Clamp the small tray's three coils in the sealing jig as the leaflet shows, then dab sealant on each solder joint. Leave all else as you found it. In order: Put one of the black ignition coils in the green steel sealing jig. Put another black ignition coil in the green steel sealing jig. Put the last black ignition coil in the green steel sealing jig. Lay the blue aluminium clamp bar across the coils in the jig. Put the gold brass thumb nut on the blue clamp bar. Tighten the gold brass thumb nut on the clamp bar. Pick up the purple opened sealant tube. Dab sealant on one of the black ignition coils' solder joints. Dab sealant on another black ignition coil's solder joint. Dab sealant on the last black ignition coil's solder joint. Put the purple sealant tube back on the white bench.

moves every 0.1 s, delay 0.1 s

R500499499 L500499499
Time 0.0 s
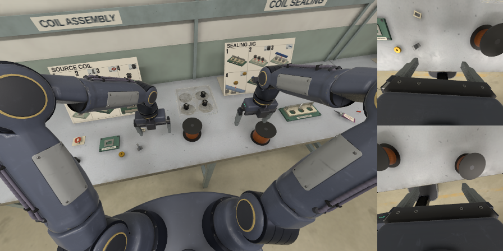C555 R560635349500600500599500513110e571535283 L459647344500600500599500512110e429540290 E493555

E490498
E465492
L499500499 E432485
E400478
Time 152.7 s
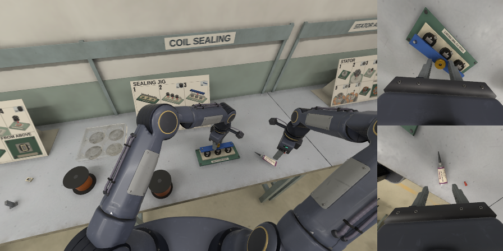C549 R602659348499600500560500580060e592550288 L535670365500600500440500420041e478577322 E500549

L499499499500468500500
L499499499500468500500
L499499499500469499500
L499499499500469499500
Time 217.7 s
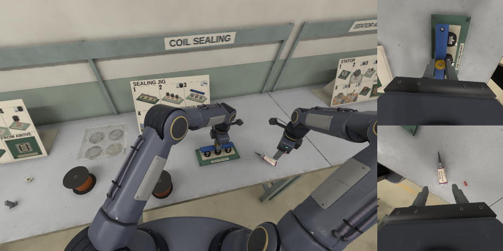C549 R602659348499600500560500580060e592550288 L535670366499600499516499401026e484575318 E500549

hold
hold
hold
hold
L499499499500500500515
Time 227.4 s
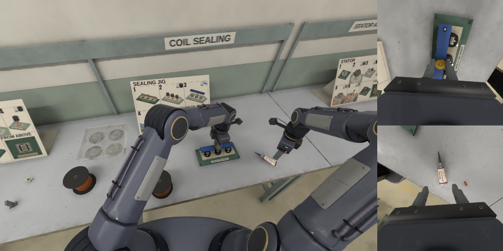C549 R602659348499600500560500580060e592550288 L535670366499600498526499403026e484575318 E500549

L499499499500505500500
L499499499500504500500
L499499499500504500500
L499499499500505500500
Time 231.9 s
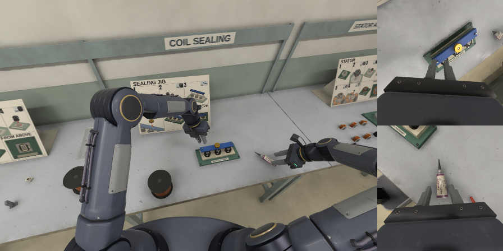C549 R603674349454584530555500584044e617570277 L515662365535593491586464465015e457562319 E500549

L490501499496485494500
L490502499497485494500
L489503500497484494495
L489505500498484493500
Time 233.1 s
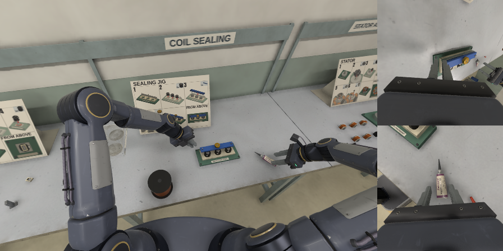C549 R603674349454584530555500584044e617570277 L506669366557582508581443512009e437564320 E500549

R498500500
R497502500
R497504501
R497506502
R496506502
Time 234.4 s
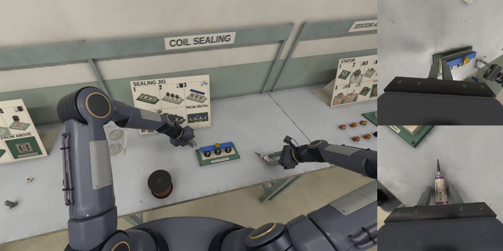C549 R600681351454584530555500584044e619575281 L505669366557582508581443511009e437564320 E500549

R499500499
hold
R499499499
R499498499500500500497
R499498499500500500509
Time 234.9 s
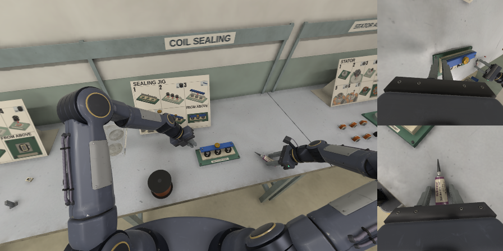C549 R600681351454584530555500584044e619575281 L505669366557582508581443511009e437564320 E500549

R499499499
hold
R499499500500500500497
hold
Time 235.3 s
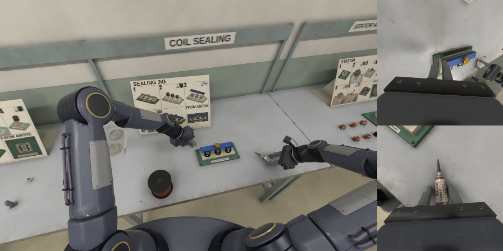C549 R600681351454584530555500584041e619575281 L505669366557582508581443511009e437564320 E500549

R499499499
R500499499500500500497
hold
R499499499500500500497
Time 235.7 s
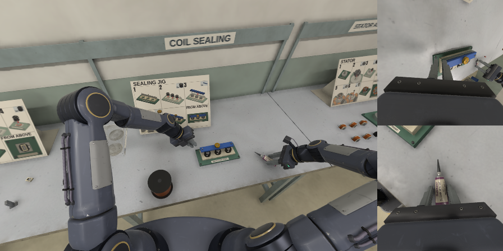C549 R600681351454584530555500584035e619575281 L505669366557582508581443511009e437564320 E500549

hold
R499499499500500500497
hold
hold
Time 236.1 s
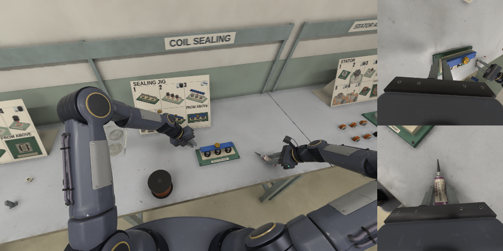C549 R600681351454584530555501584030e619575281 L505669366557582508581443511009e437564320 E500549

hold
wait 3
R499491499
R499482500500500499500
R497474500498500496500
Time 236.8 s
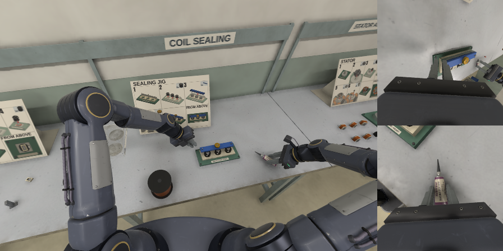C549 R600679351454584530555501584030e618574281 L505669366557582508581443511009e437564320 E500549

R492472499496500493500
R484473498495500491500
R477475497494500490500
R474478497493500490500
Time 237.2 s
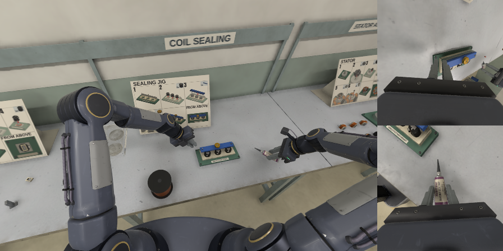C549 R596668351463590525555500584030e610562281 L505669366557582508581443511009e437564320 E500549

R473481497493500489500
R473484497493500489500
R472485496493500489500
R471485496493500490500
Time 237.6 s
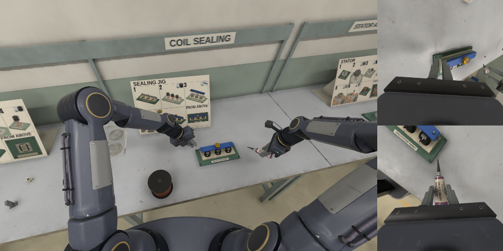C549 R584661350478596515555500584030e597551284 L506669366557582508581443511009e437564320 E500549

R469485497493500490500
R468486497492500489500
R468489497492500489500
R468492497493500490500
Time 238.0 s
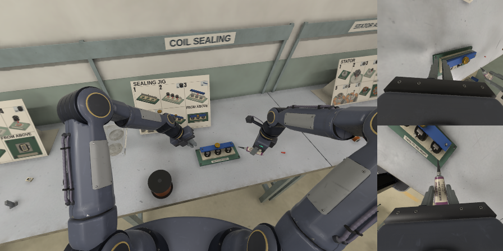C549 R572655349493600504555500584030e586545287 L506669366557582508581443511009e437564320 E500549

R467494497493500490500
R467495496494500490500
R465497496494500491500
R461499497495500493500
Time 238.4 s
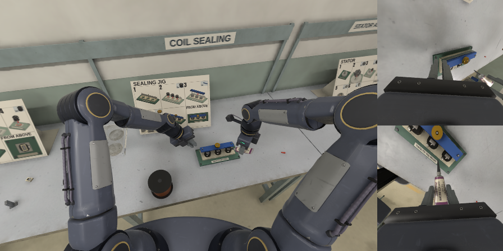C549 R560653348506600496555500584030e576544294 L506669366557582508581443511009e437564320 E500549

R458502499496500495500
R459504499497499495500
R463504498497500495500
R474504497497500496500
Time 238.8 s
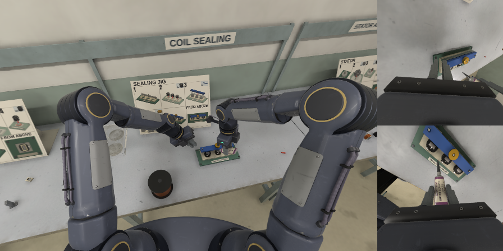C549 R541654348517598489554500584030e565546302 L506669366557582508581443511009e437564320 E500549

R484505498498500497500
R494507498
R498508498
R500506499500500500500
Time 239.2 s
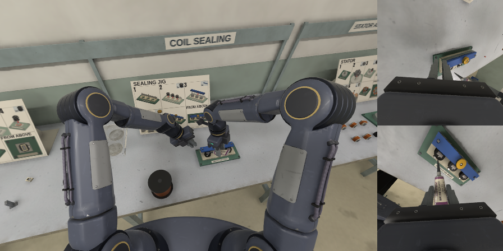C549 R535657347520597487554500584030e559549306 L506669365557582508581443511009e437564320 E500549

hold
hold
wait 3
R501499499
hold
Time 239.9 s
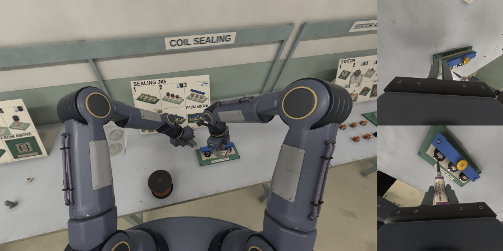C549 R535658347520597487554500584030e558550307 L506669365557582508581443511009e437564320 E500549

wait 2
R500500499
R500500500
R500501500
R500502500
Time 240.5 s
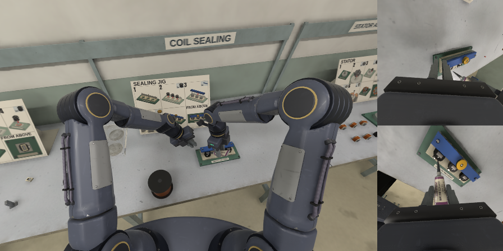C549 R535658347520597487554500584030e558550307 L506669365557582508581443511009e437564320 E500549

R500502500
R500502500
R500502499
R500502499
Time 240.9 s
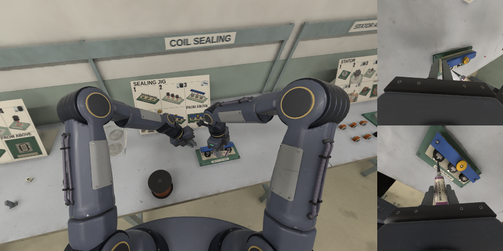C549 R535659348520597487554500584030e558550308 L506669365557582508581443511009e437564320 E500549

R500501499
R500501499
hold
hold
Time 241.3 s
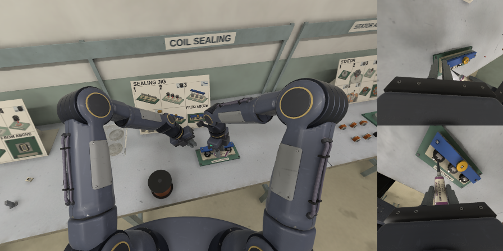C549 R535660347520597487554500584030e558551309 L506669365557582508581443511009e437564320 E500549

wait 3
R500500499
hold
R500501499
hold
R499500499
hold
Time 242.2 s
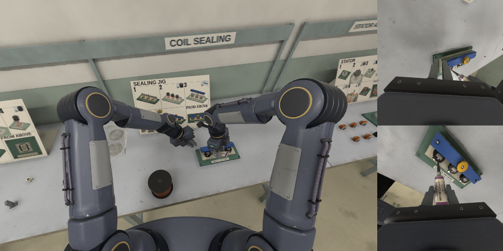C549 R535661347520597487554500584030e558551309 L506669365557582508581443511009e437564320 E500549

hold
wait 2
R499499500
hold
R499500500
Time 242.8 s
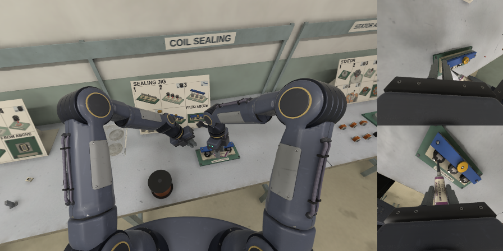C549 R535661347520597487554500584030e558551309 L506669365557582508581443511009e437564320 E500549

hold
hold
hold
R500499499500500500497
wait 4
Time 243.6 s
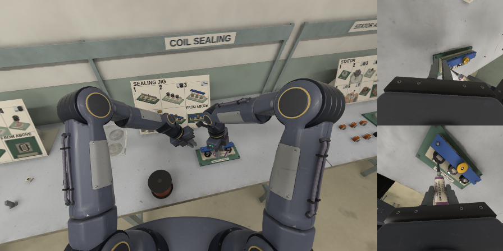C549 R535661348520597487554500584030e558551309 L506669365557582508581443511009e437564320 E500549

R500499499500500500496
R500499499500500500509
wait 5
R500500499500500500506
hold
hold
R500499499
hold
R500499499500500500506
hold
hold
hold
hold
R500499499500500500509
hold
hold
hold
hold
R500499499500500500504
hold
hold
hold
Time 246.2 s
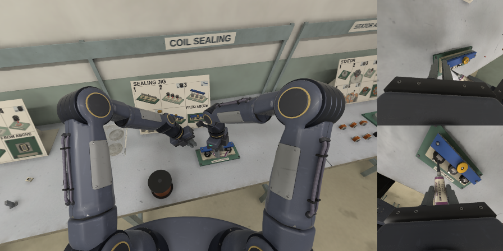C549 R535661348520597486554501584030e558551309 L506669365557582508581443511009e437564320 E500549

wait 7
R500500499500500500509
hold
hold
R500499499
hold
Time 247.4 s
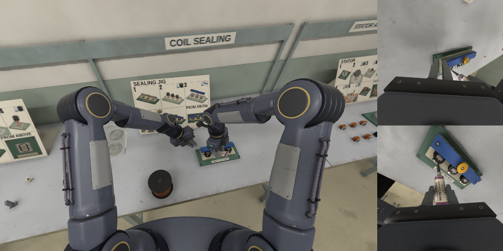C549 R535661348520597486554501584030e558551309 L506669365557582508581443511009e437564320 E500549

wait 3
R500499499501500500507
R500500499
hold
hold
R501499499
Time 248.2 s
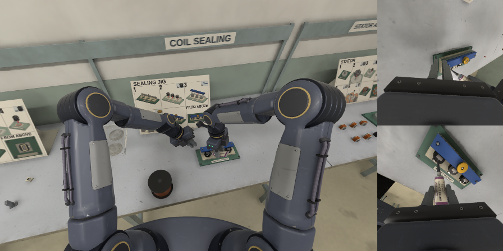C549 R535661348520597487554500584030e558551309 L506669365557582508581443511009e437564320 E500549

R501500499
hold
hold
R500500499
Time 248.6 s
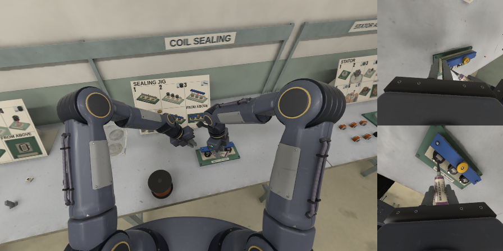C549 R535661348520597487554500584030e558551309 L506669365557582508581443511009e437564320 E500549

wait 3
R500500499
hold
R500500498
hold
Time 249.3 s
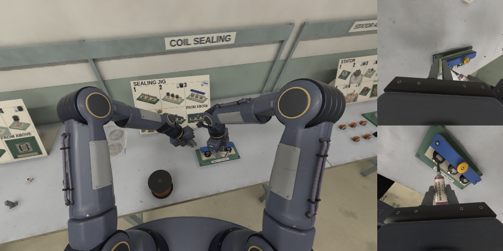C549 R535661348520597487554500584030e558551309 L506669365557582508581443511009e437564320 E500549

R500500499
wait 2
R500500499
hold
R500500499
hold
R500500499
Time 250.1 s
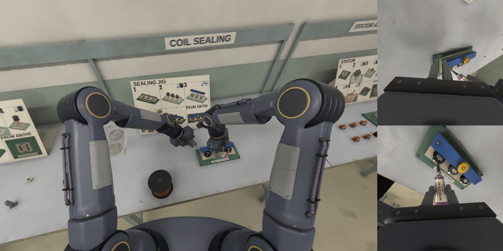C549 R535662347520597487554500584030e558551309 L506669365557582508581443511009e437564320 E500549

hold
R500500499
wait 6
R501500499
hold
R501499498
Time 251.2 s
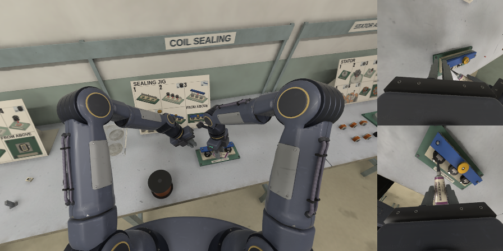C549 R535662347520597487554500584030e558551310 L506669365557582508581443511009e437564320 E500549

hold
hold
hold
R500499499500500500490
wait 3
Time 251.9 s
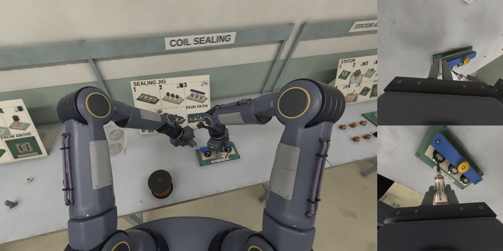C549 R535662347520597487554500584030e558551309 L506669365557582508581443511009e437564320 E500549

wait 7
R500500499500500500507
hold
hold
hold
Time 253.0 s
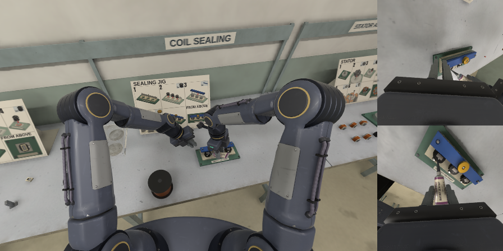C549 R535662347520597487554500584030e558551309 L506669365557582508581443511009e437564320 E500549

hold
R500499499500500499507
hold
R500499499500500500500
hold
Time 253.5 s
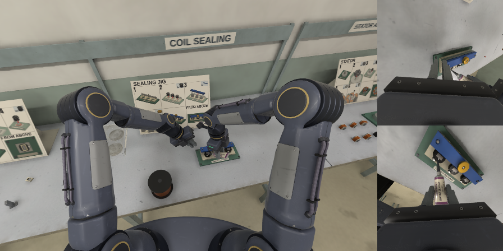C549 R535662347521597487554500584030e557551309 L506669365557582508581443511009e437564320 E500549

hold
R500498499
R500496499
R501495499
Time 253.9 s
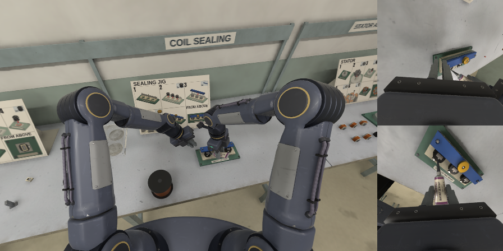C549 R536662347521597486554500584030e558551309 L506669365557582508581443511009e437564320 E500549

R501495498
R502496498
R502496498
R502496498
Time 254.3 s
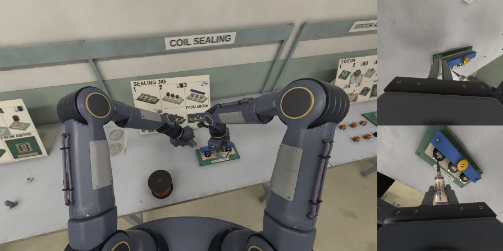C549 R536660347521597487554500584030e558550308 L506669365557582508581443511009e437564320 E500549

R501497498
R500498498
R500498499
hold
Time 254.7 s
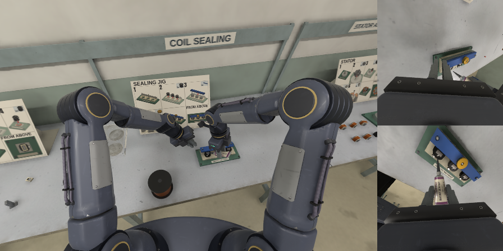C549 R537659347521597487554500584030e559550308 L506669365557582508581443511009e437564320 E500549

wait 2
R499500499
hold
R499501500
R500502500
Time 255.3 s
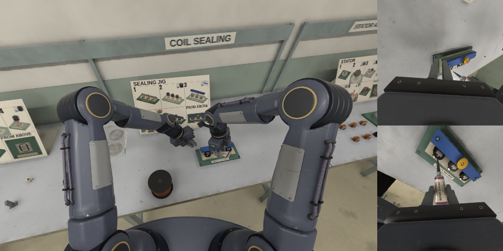C549 R536659347521597486554500584030e559550308 L506669365557582508581443511009e437564320 E500549

R500502500
R500502500
R500502500
R500502500
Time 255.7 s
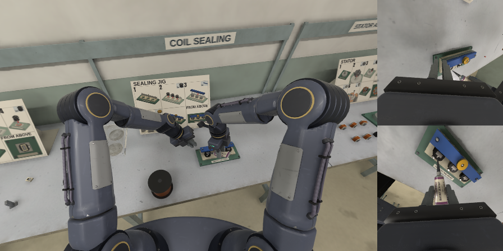C549 R536660347521597486554500584030e558550308 L506669365557582508581443511009e437564320 E500549

R500502499
R500502499
R500502499
hold
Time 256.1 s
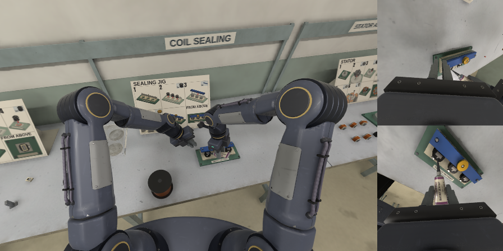C549 R536662347521597486554500584030e558551309 L506669365557582508581443511009e437564320 E500549

hold
R500500499
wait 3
R499500499
R498499499
R498499499
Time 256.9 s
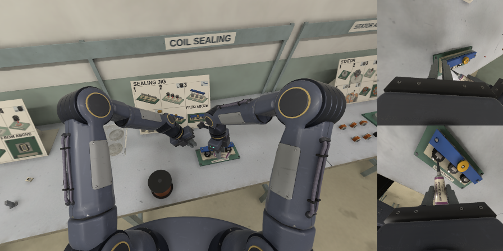C549 R536662347521597486554500584030e558551309 L506669365557582508581443511009e437564320 E500549

R498499499
hold
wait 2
R500499499500500500490
hold
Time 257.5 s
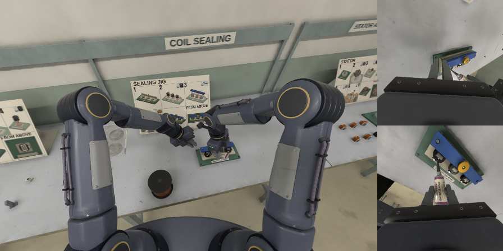C549 R536662347521597487554500584030e558551309 L506669365557582508581443511009e437564320 E500549

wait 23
R500500499500500500507
hold
hold
hold
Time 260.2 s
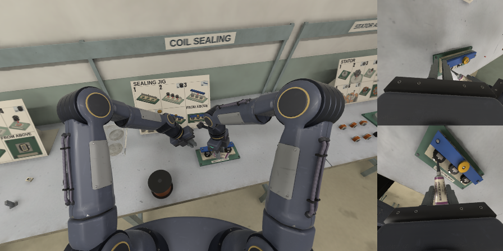C549 R536662347520597486554500584029e558551309 L506669365557582508581443511009e437564320 E500549

hold
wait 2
R502494497500500500508
R505488495500501499500
R510485495499504498500
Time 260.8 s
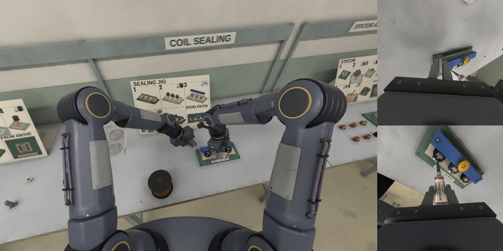C549 R536661346521597486555500584030e558551309 L506669365557582508581443511009e437564319 E500549

R515485495497508497500
R520486496496510496500
R522489497496511495500
R521492498495511494500
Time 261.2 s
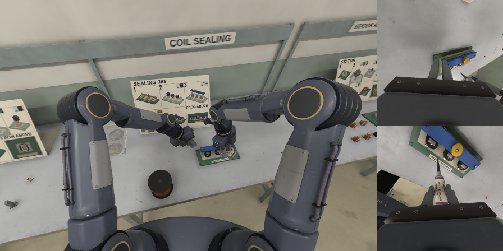C549 R543655345523595480564501577030e560549306 L506669365557582508581443511009e437564320 E500549

R517494499495511494500
R513495500494511494500
R510496501493510495500
R508497503493509495500
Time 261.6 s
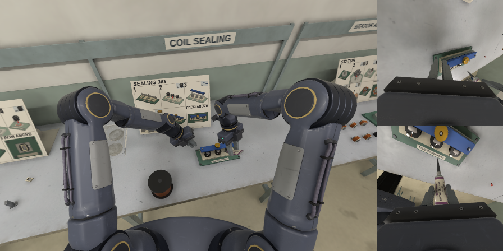C549 R550653345527591468576501565030e560550308 L506669366557582508581443511009e437564320 E500549

R508497504493510495500
R506497505493510495500
R505498506492510495500
R504498506492509495500
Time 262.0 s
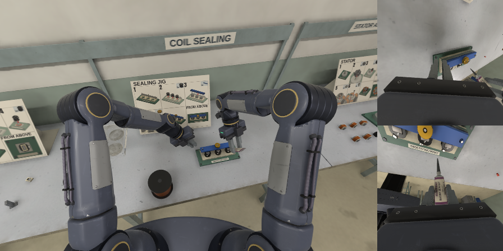C549 R553652348528585455584501554030e559555313 L506669365557582508581443511009e437564320 E500549

R503498507493509495500
R501498507493510495500
R499500506492510495500
R498503506492509496500
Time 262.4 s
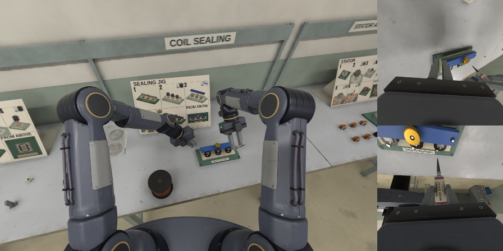C549 R554651351526577442591500541030e556563320 L506669365557582508581443511009e437564319 E500549

R498505505494507497500
R498505503495505498500
R499503502497504499500
R499502501
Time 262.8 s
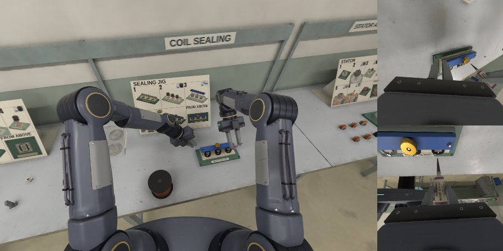C549 R553653353523570433595500532030e554572325 L506669365557582508581443511009e437564319 E500549

hold
hold
hold
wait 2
R500501500
